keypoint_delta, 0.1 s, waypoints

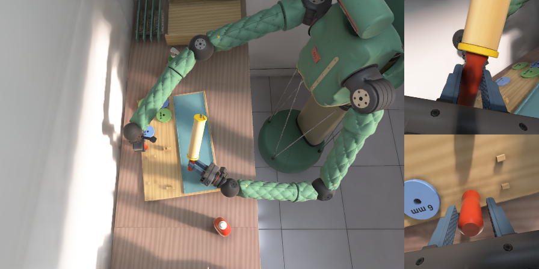R -390 1553 492, 0 100 0, 7 0 -100, 44. L -118 1409 358, -82 -20 53, 32 61 73, 27. Base. Camera 1607, -5 94 33, 100 5 0

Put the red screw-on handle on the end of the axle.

R500500501502500459497500539 L500498500492486480509519520 B500500501
